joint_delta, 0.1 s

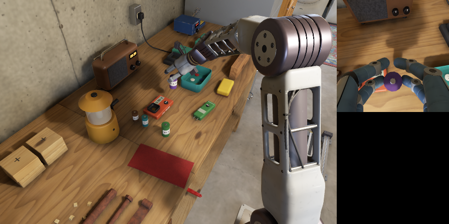R joints 45 26 98 50 32 16, 853 -414 140, 65 -8 -76, -15 -99 -2, 6, tips 18 -13 144, 18 9 142, -18 22 146, -18 -22 146. Torso joints 362. Camera 447 312 722, 36 -62 -70, -86 -51 1

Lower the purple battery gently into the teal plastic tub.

R531525460474493538499t500500500i500499500m500487497r500513496
